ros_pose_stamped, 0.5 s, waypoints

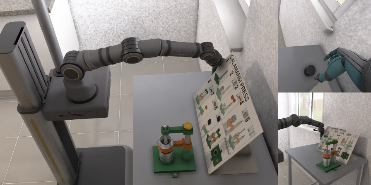R 705 79 908, 0 0 -100, 89 46 0, 33, tips 12 8 104, 13 70 106, 6 36 62. Base. Camera 383 -985 1896, -4 70 -71, 100 -1 -8
pose: {position: {x: 0.7052, y: 0.0792, z: 0.9085}, orientation: {x: -0.518, y: -0.856, z: 0.002, w: 0.001}}
gripper: {position: 0.0327}
thumb: {thumb_x: 0.0124, thumb_y: 0.0081, thumb_z: 0.1044}
index: {index_x: 0.0129, index_y: 0.0704, index_z: 0.1055}
middle: {middle_x: 0.0056, middle_y: 0.0364, middle_z: 0.0622}
base: {forward: 0.0000, left: 0.0000, turn_left: 0.000}

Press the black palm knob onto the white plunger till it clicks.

pose: {position: {x: 0.7079, y: 0.0788, z: 0.8761}, orientation: {x: -0.506, y: -0.863, z: -0.001, w: -0.001}}
thumb: {thumb_x: 0.0126, thumb_y: 0.0081, thumb_z: 0.1044}
index: {index_x: 0.0136, index_y: 0.0704, index_z: 0.1054}
middle: {middle_x: 0.0056, middle_y: 0.0364, middle_z: 0.0623}
base: {forward: 0.0001, left: -0.0001, turn_left: 0.000}
